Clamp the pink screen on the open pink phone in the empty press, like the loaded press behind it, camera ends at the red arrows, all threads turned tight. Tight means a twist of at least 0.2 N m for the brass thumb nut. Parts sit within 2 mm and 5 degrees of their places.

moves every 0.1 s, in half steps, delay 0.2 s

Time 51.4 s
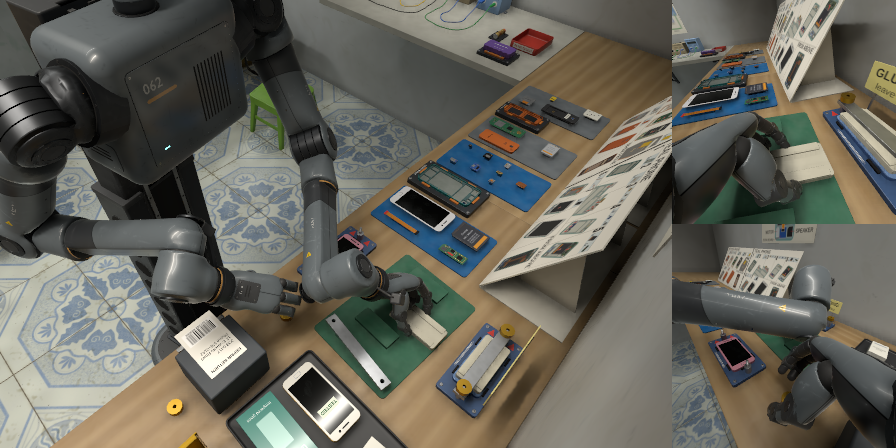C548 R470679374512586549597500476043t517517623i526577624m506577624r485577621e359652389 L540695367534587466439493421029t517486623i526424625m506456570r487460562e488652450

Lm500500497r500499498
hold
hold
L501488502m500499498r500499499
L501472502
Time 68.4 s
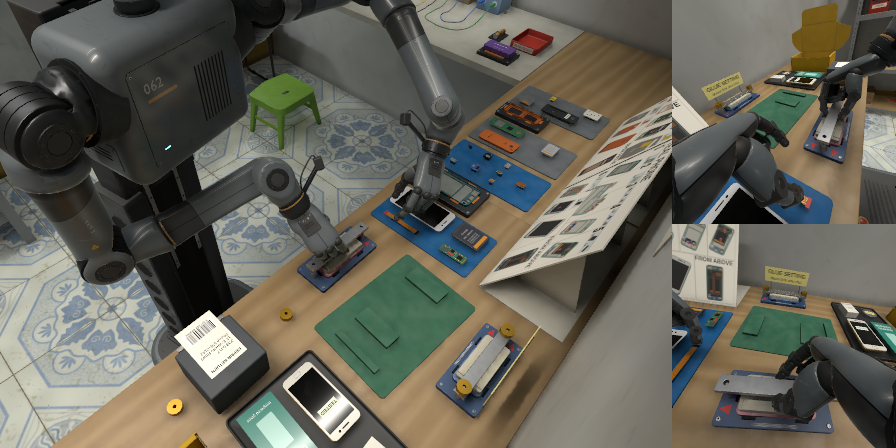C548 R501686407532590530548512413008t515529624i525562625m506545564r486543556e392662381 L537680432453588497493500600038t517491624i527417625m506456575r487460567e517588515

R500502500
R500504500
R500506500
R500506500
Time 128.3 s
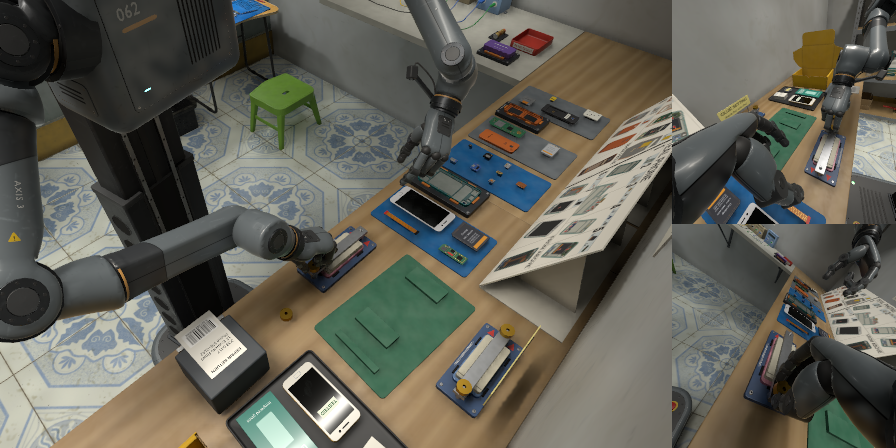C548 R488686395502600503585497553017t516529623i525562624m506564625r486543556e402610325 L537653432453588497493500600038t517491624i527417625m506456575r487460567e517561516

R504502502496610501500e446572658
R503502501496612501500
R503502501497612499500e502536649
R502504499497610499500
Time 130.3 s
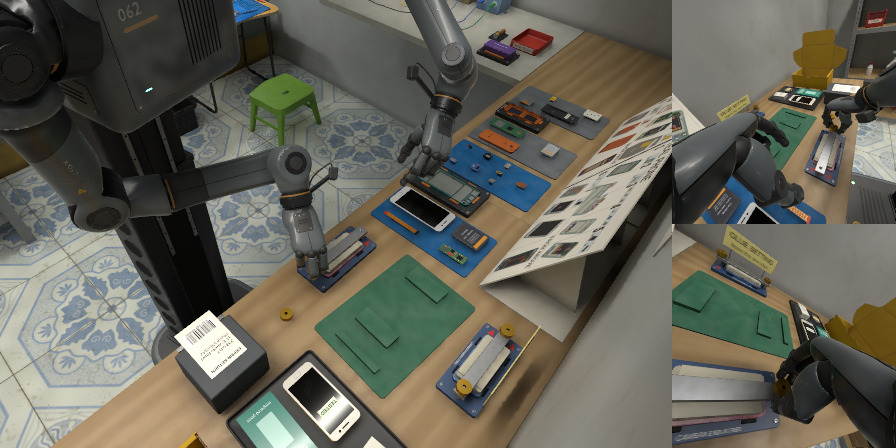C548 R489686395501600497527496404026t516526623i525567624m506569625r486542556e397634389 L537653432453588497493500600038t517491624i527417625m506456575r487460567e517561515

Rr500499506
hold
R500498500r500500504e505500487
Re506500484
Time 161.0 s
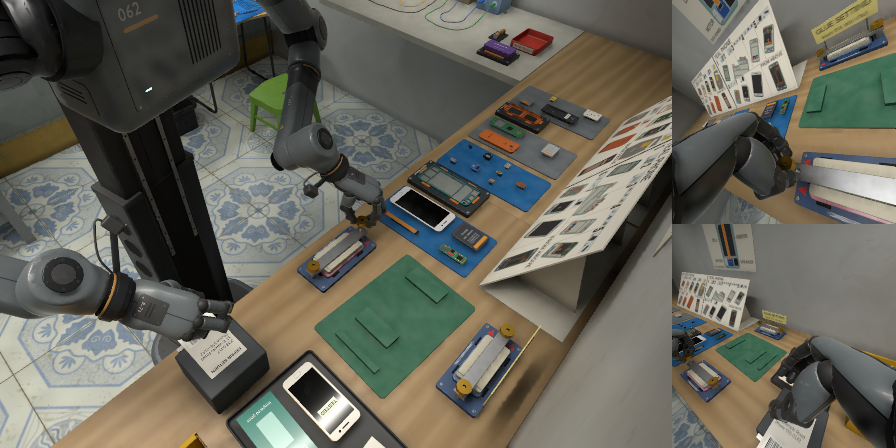C548 R449649347528582550587500451034t517521623i526572624m506572625r487540567e340563332 L515681421503600500400503508017t516471623i525437625m506437624r486458556e482618512

L496504498
L494510495
L495510496
L499508498
L500508500
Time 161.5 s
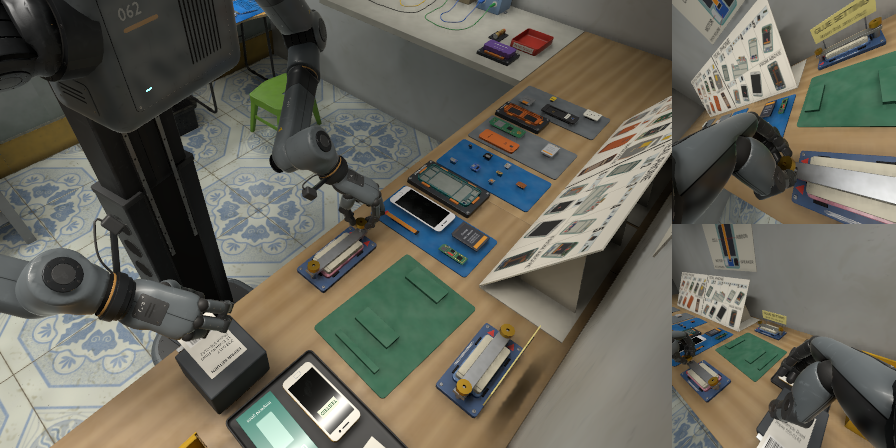C548 R449649347528582550587500451034t517521623i526572624m506572625r487540567e340563332 L514682421503600500400503508017t516471623i525437625m506437624r486458556e481618512

L500506500t505474491r500499500
hold
hold
L503502501
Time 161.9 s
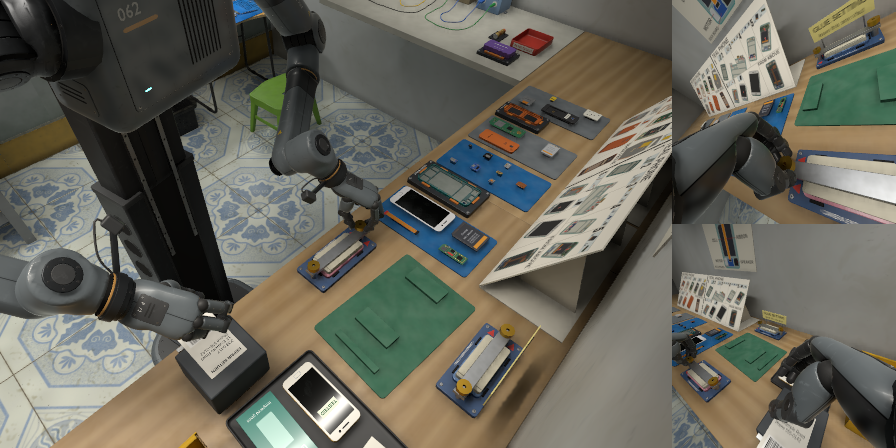C548 R449649347528582550587500451034t517521623i526572624m506572625r487540567e340563332 L514684420503600500400503508017t516471623i525437625m506437624r486458556e481619511

L504502499
L502502499
L499502498
L497502499
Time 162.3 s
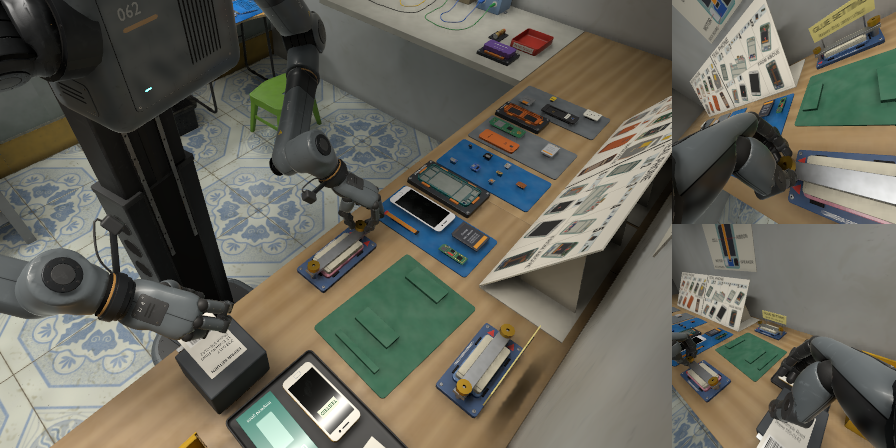C548 R449649347528582550587500451034t517521623i526572624m506572625r487540567e340563332 L514684420503600500400503508017t517471623i525437625m506438624r486457556e481619511

L497502499
L496502501
L494502502
L495504503
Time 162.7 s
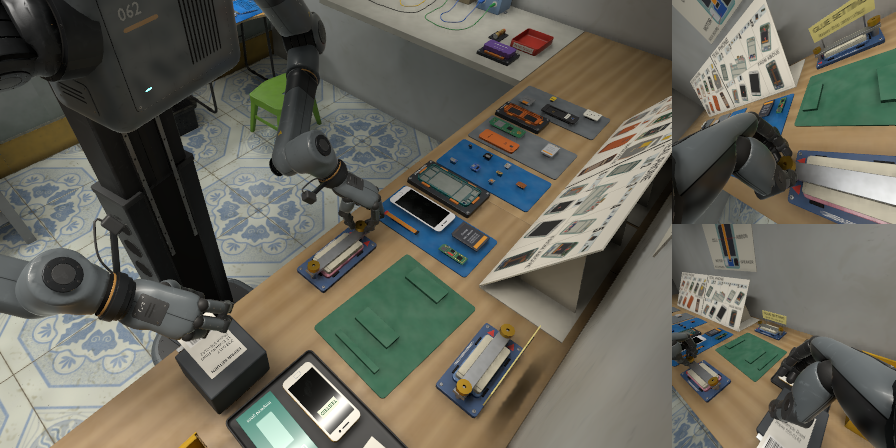C548 R449649347528582550587500451034t517521623i526572624m506572625r487540567e340563332 L514684420503600500400503508017t517471623i525437625m506438624r486457556e481619511

L498504504
L501504504
L502504506
L503504505
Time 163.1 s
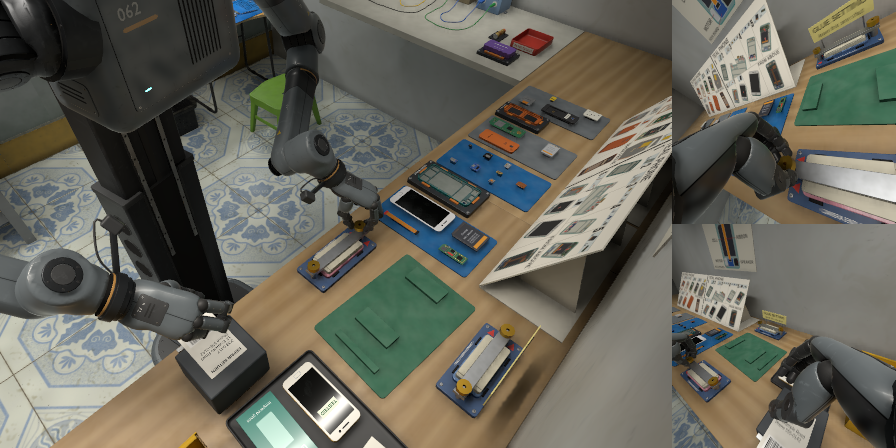C548 R449649347528582550587500451034t517521623i526572624m506572625r487540567e340563332 L514684420504600500400504508017t517471623i525437625m506438624r486457556e481619511

hold
L504504502
L506504501t502474490m500511495
L504504499
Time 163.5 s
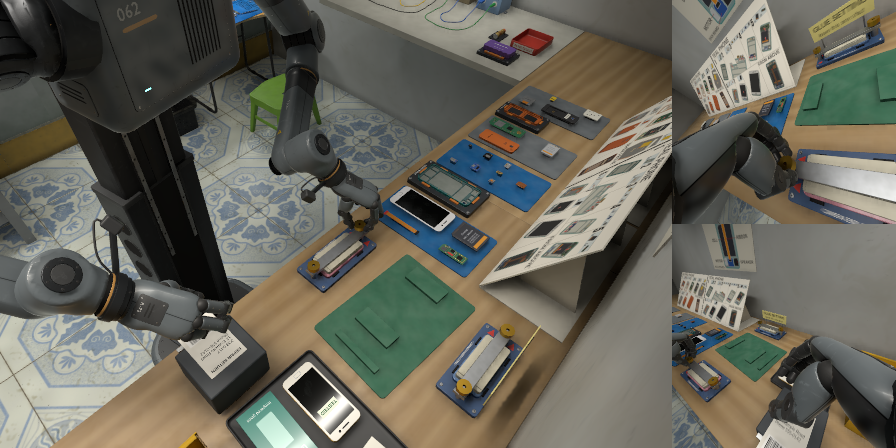C548 R449649347528582550587500451034t517521623i526572624m506572625r487540567e340563332 L514684420503600500400503508017t517471623i525437625m506438624r486457556e481619512

L503504498
L500504500
L497504499
hold
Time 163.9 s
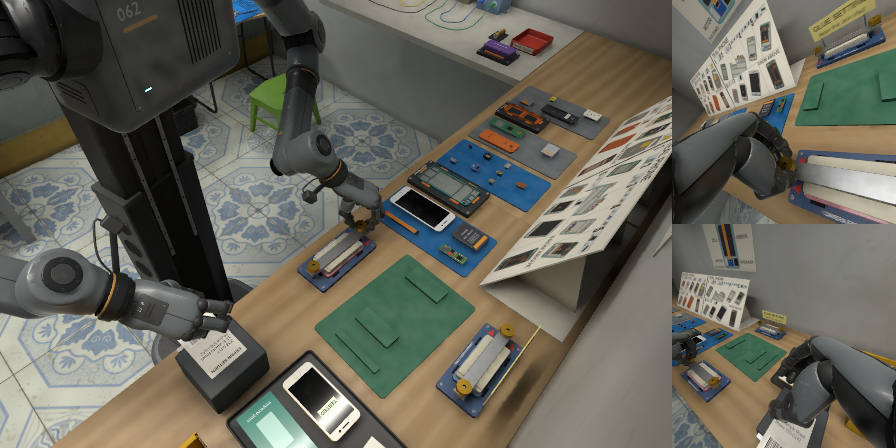C548 R449649347528582550587500451034t517521623i526572624m506572625r487540567e340563332 L514684420503600500400503508017t516471623i525438624m506437624r486457556e481619511

hold
L497502499
L497504499
L497504499
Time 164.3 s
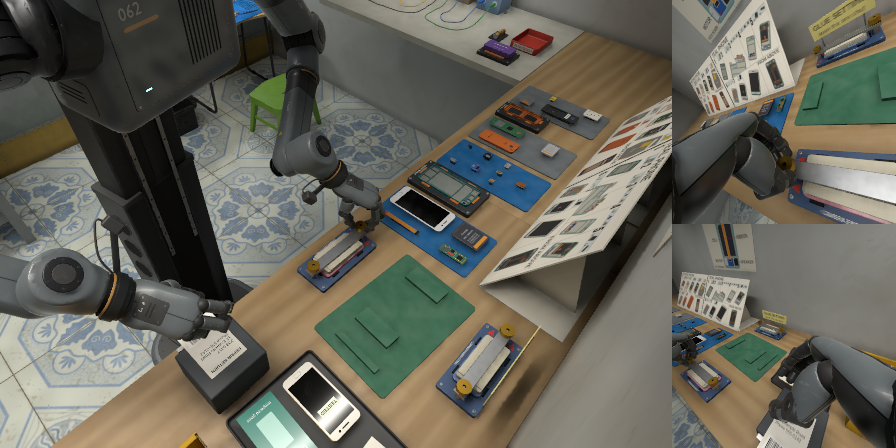C548 R450649347528582550587500451034t517521623i526572624m506572625r487540567e340563332 L514685420503600500400503508017t516471623i525437625m506437624r486457556e481619511

L497504499
hold
L497502499
hold
hold
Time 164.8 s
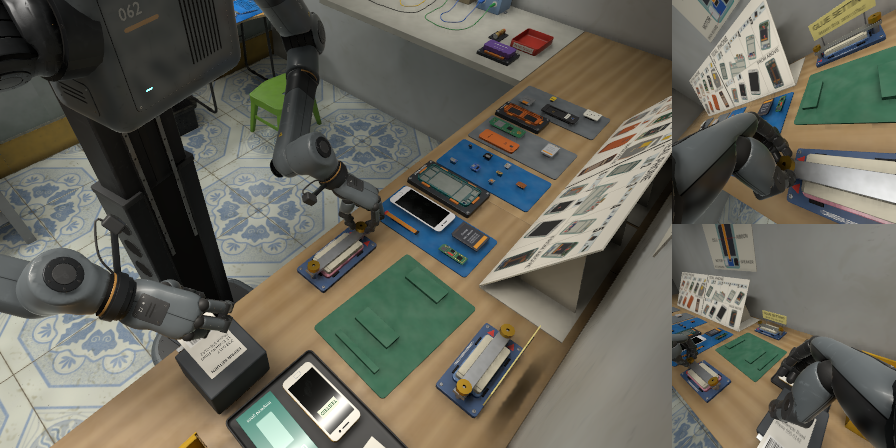C548 R450649347528582550587500451034t517521623i526572624m506572625r487540567e340563332 L514685420504600500400504508017t515471623i525437625m506436624r486457556e481619511

hold
L497502499500508500500
L497502499500548500500e537458533
L497502499500590500500
L498502501499610503500t506475491i499515495m500514495
L498502501499614503500e579396534
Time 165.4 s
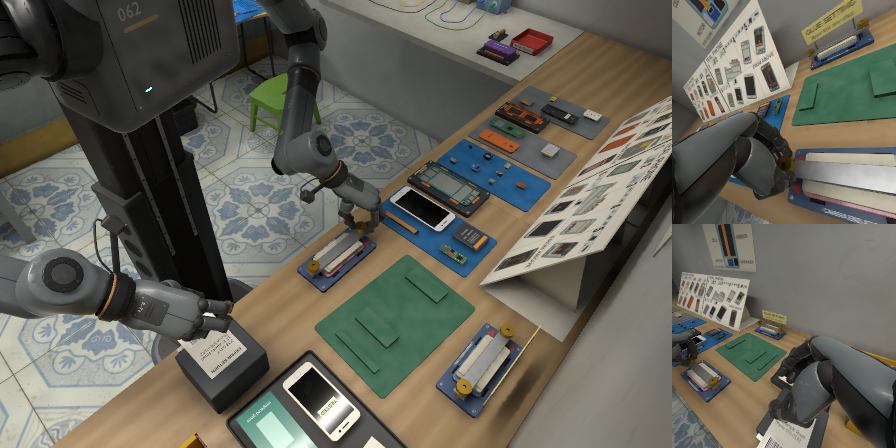C548 R449649347528582550587500451034t517521623i526572624m506572625r487540567e340563332 L514685420504600500403504522017t515471623i525437625m506436624r486457556e484616514

L498502501499618503500
L497502502499612503500
L498502501499596503500
L497502499499580503500
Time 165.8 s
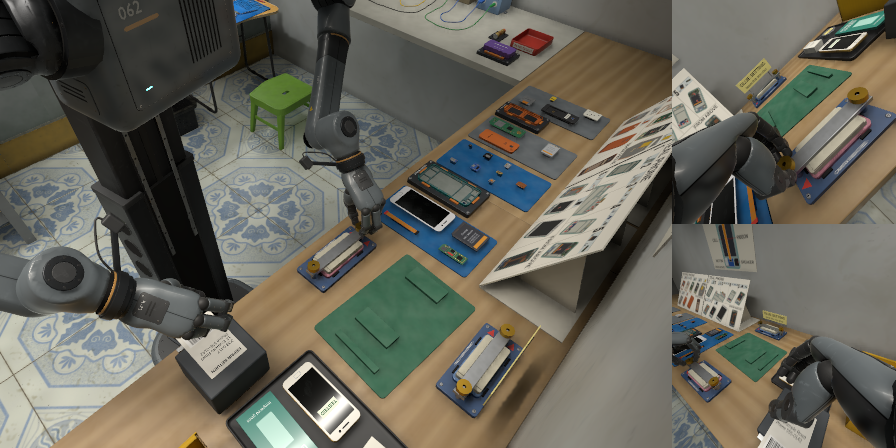C548 R450649347528582550587500451034t517521623i526572624m506572625r487540567e340563332 L514685421502600497451503587017t517471623i525438625m506437624r486457556e500594521

L497502499499572503500
L499502498498572501500
L500502500500574500500e565446410
L500502500503576501500
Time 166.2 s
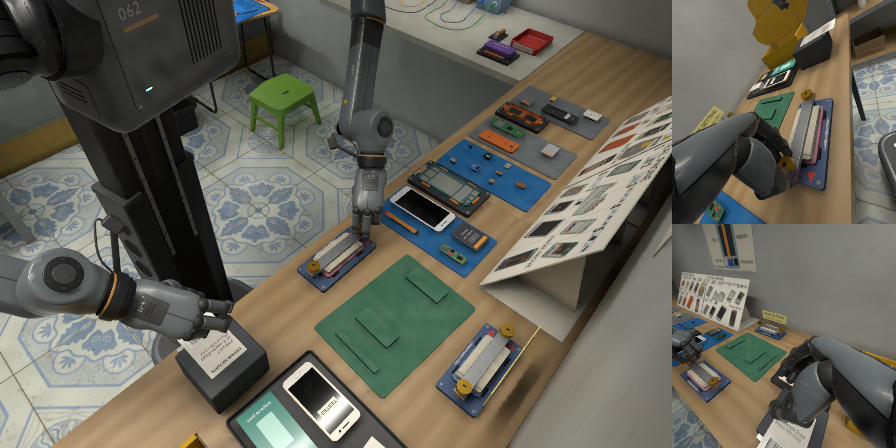C548 R450649347528582550587500451034t517521623i526572624m506572625r487540567e340563332 L514685421500600496512504599017t517472623i525438624m506438624r486457556e517579512

L500502500503588501500
L500502500503604501500
L502502499503614501500e524502387
L502502499503616501500t502473490m500510495
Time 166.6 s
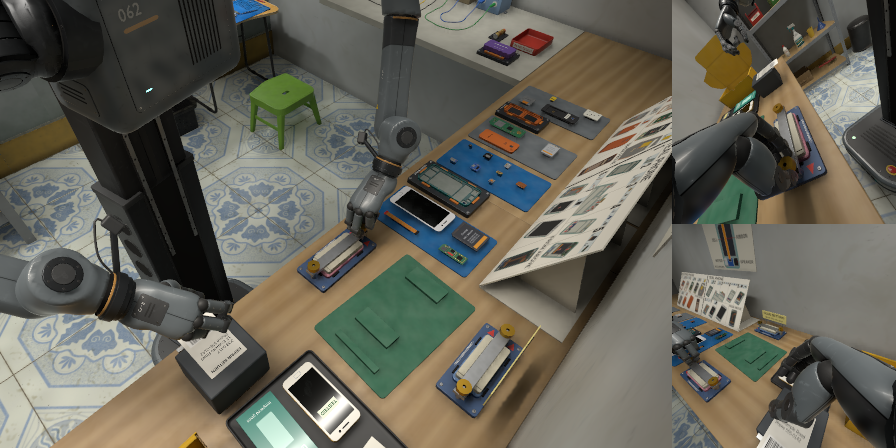C548 R449649347528582550587500451034t517521623i526572624m506572625r487540567e340563332 L514685421498600496564504577017t518472623i525438625m506439624r486457556e528569492

L503502498503616501500e503520401
L503502498502616499500
L502502496502614499500e491518409
L503502493502614499500
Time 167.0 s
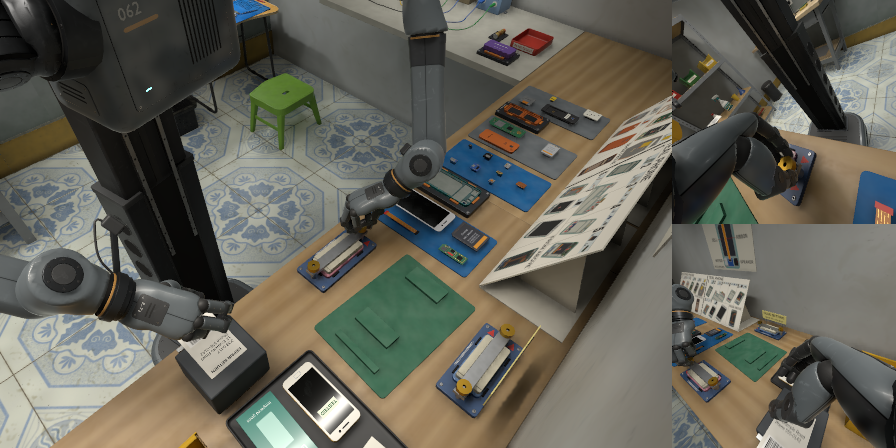C548 R449649347528582550587500451034t517521623i526572624m506572625r487540567e340563332 L515685421496600499600504503017t517472623i525438625m506438624r486457556e532570471

L501502494502616499500
L500502493501616497500e481498423
L500502493499616498500
L500502493500616500500
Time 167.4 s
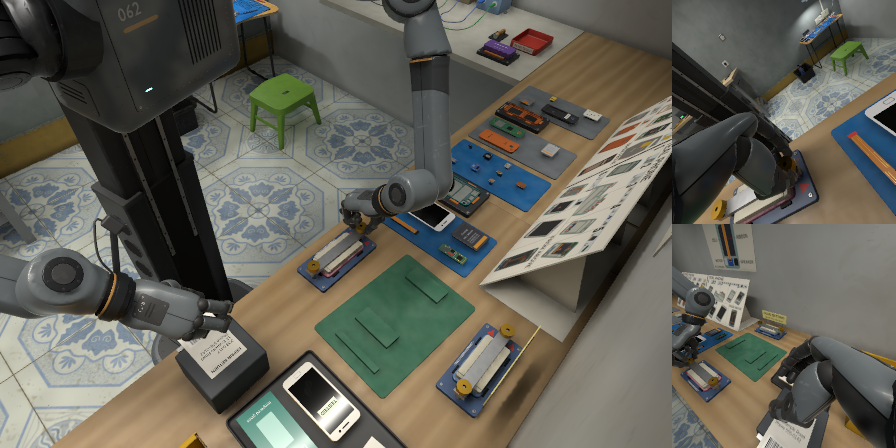C548 R449649347528582550587500451034t517521623i526572624m506572625r487540567e340563332 L515685421497600503560504420017t517471623i525438625m506438624r486457556e529571449

L497502492500616500500e480486446
L497502492499614498500e481484455
L497502492499582498500
L497502492500538500500
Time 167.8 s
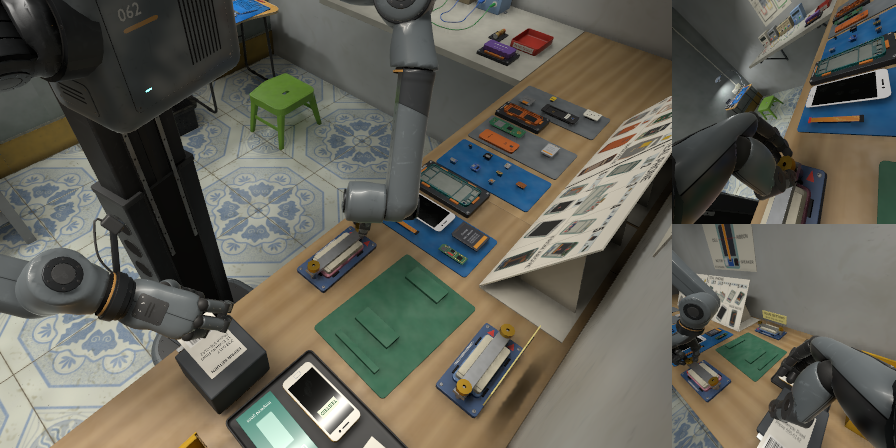C548 R449649347528582550587500451034t517521623i526572624m506572625r487540567e340563332 L515685421500600504481504402017t517471623i525437625m506437624r486457556e525567438

hold
hold
Lt502483495i499510497m500509497
L498500494t500496499i500502499m500502499
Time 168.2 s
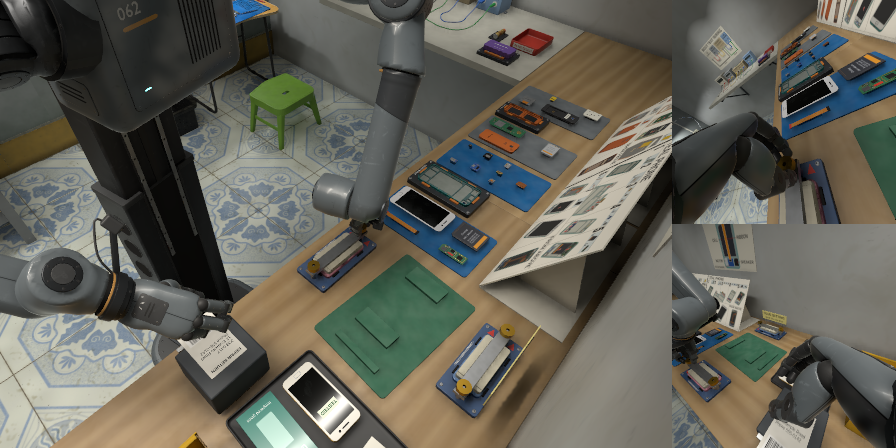C548 R449649347528582550587500451034t517521623i526572624m506572625r487540567e340563332 L515685421502600504455504411017t516471623i525437625m506437624r486457556e524566436

Lt500501500i500499500m500499500
L498500494t500501500i500499500m500499500
Lt500502500i500499500m500499500
L499500496497492499500t500503500i500499500m500499500
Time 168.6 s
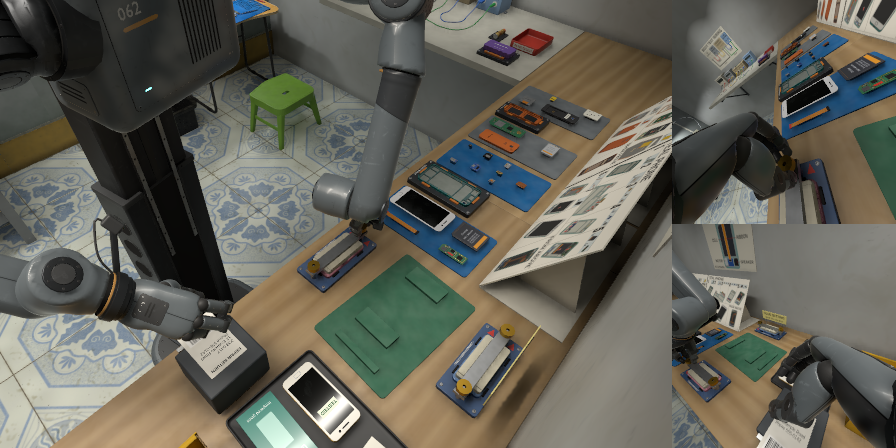C548 R449649347528582550587500451034t517521623i526572624m506572625r487540567e340563332 L515685421502600504455504411021t516472623i525435625m506435625r486457556e524566436

L501500497497454499500t500505500i501494499m500495499r500501502
L503498501500414500500t501503500m500495499r500501505
L504500502500394500500r500501505
L503500505498390501500i500499500m500499500r500501505
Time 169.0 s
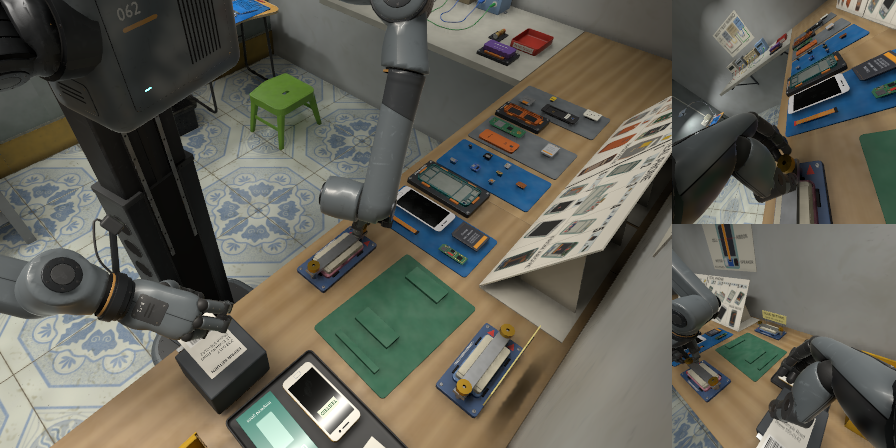C548 R449649347528582550587500451034t517521623i526572624m506572625r487540567e340563332 L515685420501600504477504403029t516476623i526431625m506431624r487458557e525567437

L503500508498390501500t500501501r500501505
L502500506498390501500i500501501r500501504
L499500506500390500500i500501500m500501500r500501503
L499500506500390500500i500501500e510508585
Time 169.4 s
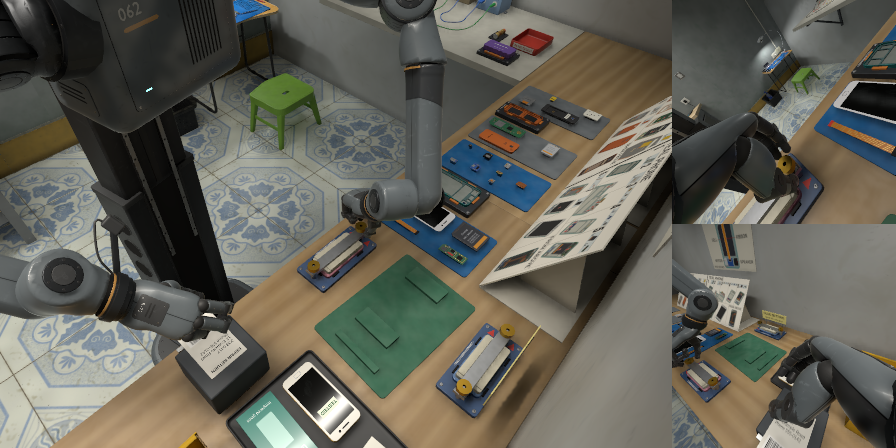C548 R450649347528582550587500451034t517521623i526572624m506572625r487540567e340563332 L515685421498600503554504416032t517477623i526428624m506429624r487459564e529573451

L498502504497390499500
L498502504497390499500
L497500502498390501500
L495500503498390501500
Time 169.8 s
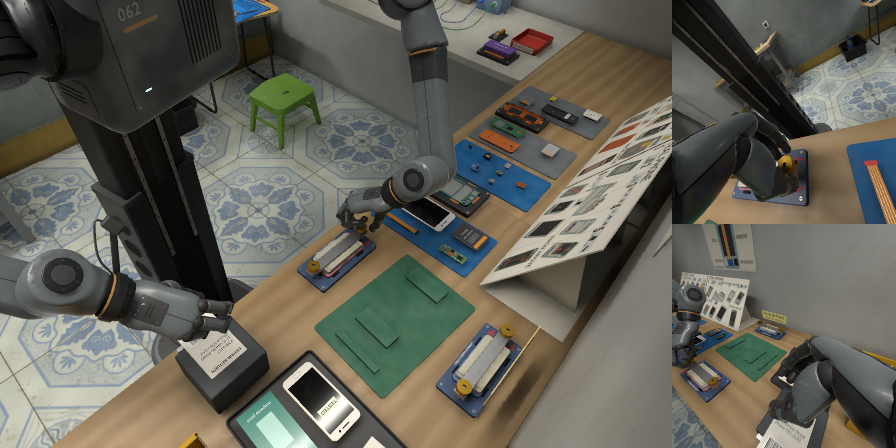C548 R450649347528582550587500451034t517521623i526572624m506572625r487540567e340564332 L515685422497600501598503482032t517478624i526429625m506430624r487460566e531576469

L494500502497390499500
L496500501499388498500
L494498499499388498500
L495498496497388499500
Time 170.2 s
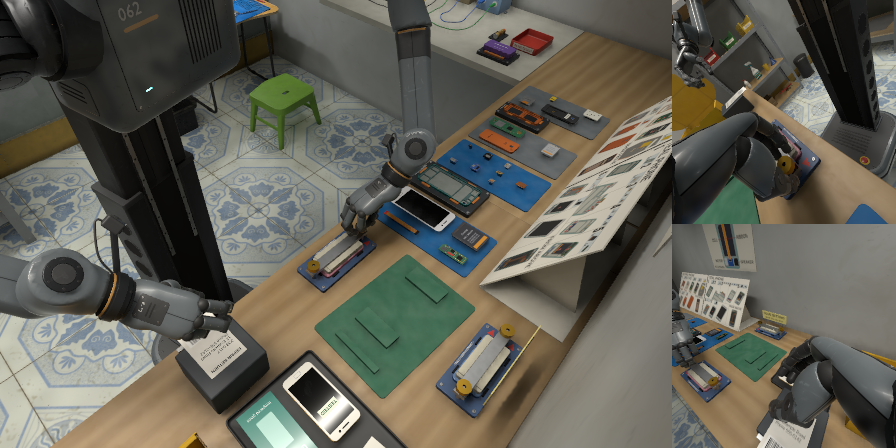C548 R450649347528582550587500451034t517521623i526572624m506572625r487540567e340563332 L515685422497600498574503567032t517478624i526429625m506430624r487460566e526575495

L495500496497390499500
L496500498499390498500
L497498499501390497500
L497498499501388497500
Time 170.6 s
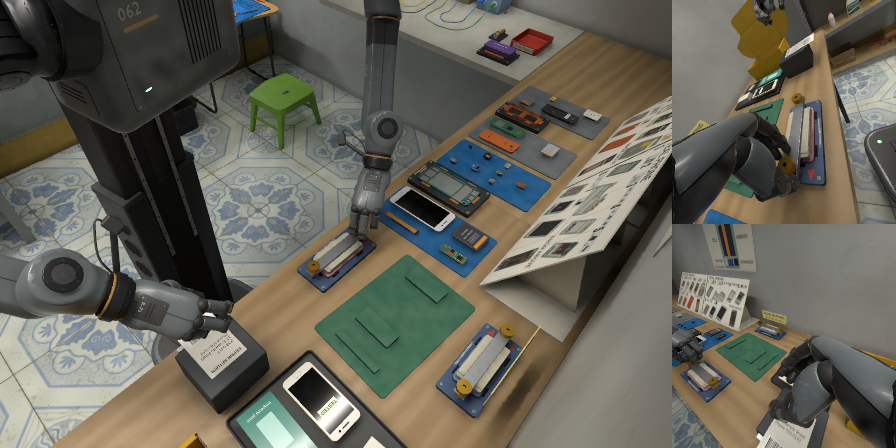C548 R449649347528582550587500451034t517521623i526572624m506572625r487540567e340563332 L514685421499600497512503599032t517478624i526429625m506430624r487460566e520577508

L497498495498390497500
L498498494498388497500e456582499
L501498494499388496500
L501500494501390497500e456598460
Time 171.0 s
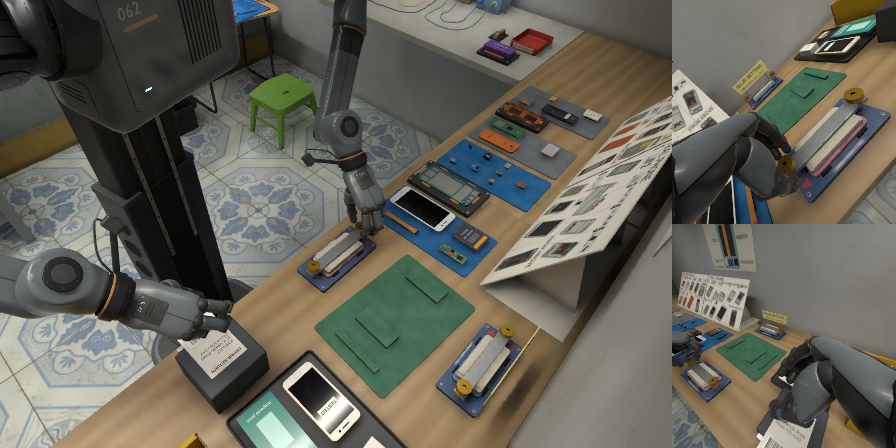C548 R449649347528582550587500451034t517521623i526572624m506572625r487540567e340563332 L514685421501600497436503577032t517478624i526429625m506430624r487460566e508589518

L498500497501388497500
L498500497501396497500e449594436
L496500498502434499500
L497498499502476499500
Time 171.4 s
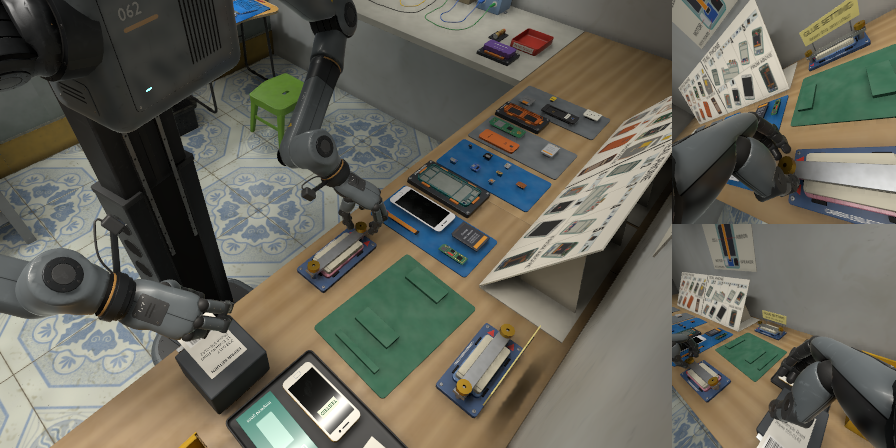C548 R450649347528582550587500451034t517521623i526572624m506572625r487540567e340563332 L515686421503600499400503507032t517478624i526429625m506430624r487460566e498608511

L500498500
hold
hold
hold
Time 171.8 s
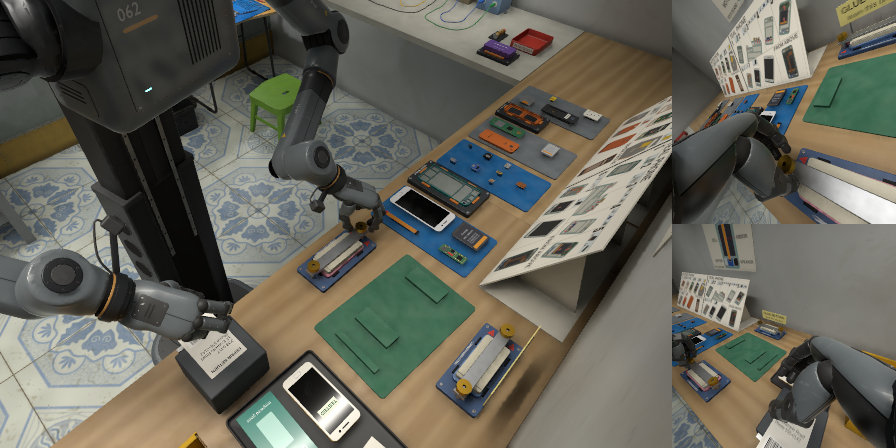C548 R449649347528582550587500451034t517521623i526572624m506572625r487540567e340563332 L514685421503600500401503487031t517478624i526429625m506430624r487460566e494615505

Lt500494500i499505500m500505501
Lt500489500i499511500m500510501
L498500501t500495499i500502500m500502500
Lt501486496i500506498m500506497r500500498
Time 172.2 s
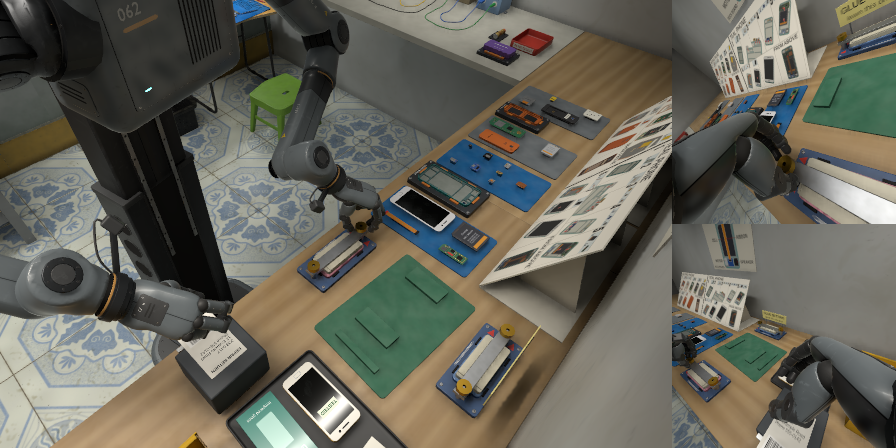C548 R449649347528582550587500451034t517521623i526572624m506572625r487540567e340563332 L514685420503600500401503487026t517474624i525432625m506432625r487460566e494616505

Lt503474490i499511496m500511494r500500497
Lt504469487i499516494m500515493r500500497
Lr500500497
Li499517494m500516493r500500497
